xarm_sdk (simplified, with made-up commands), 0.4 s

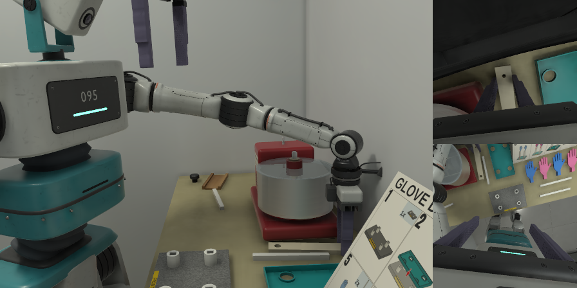R 300 56 1285, 0 0 -100, 0 -100 0, 128. L 623 300 815, 0 0 -100, 28 -96 0, 37. Base. Camera 685 -613 1281, -38 90 -22, 92 38 -5
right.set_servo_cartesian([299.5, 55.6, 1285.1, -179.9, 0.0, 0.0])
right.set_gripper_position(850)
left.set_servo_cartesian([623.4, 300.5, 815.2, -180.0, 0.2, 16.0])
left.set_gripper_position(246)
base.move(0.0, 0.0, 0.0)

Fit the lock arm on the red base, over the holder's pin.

right.set_servo_cartesian([299.5, 55.5, 1285.2, -179.9, 0.0, 0.0])
left.set_servo_cartesian([623.3, 300.3, 824.2, -180.0, 0.2, 15.9])
left.set_gripper_position(178)
base.move(0.0, 0.1, 0.0)
